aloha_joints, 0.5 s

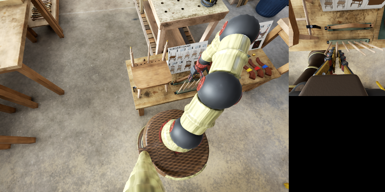R joints 39 32 41 84 0 22 -39, 456 -342 270, 0 0 -100, 0 -100 0, 7. Torso joints 330. Base. Camera 33 173 1236, 35 -8 -93, -23 -97 0
[0.679, 0.560, 0.715, 1.473, 0.002, 0.392, -0.681, 0.06, 0.330, 0.000, 0.000, 0.000]

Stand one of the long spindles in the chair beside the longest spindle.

[0.649, 0.423, 0.639, 1.519, 0.002, 0.561, -0.650, 0.06, 0.330, 0.000, 0.000, 0.000]
